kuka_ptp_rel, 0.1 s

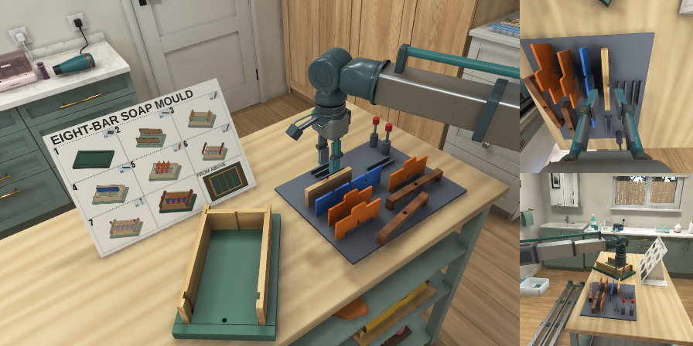R joints 67 94 174 155 0 -94 -67, 362 -723 116, 0 0 -100, 0 -100 0, 27. Torso joints 618. Base. Camera 810 -191 657, -35 -70 -63, -85 52 -10

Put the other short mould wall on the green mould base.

; hold
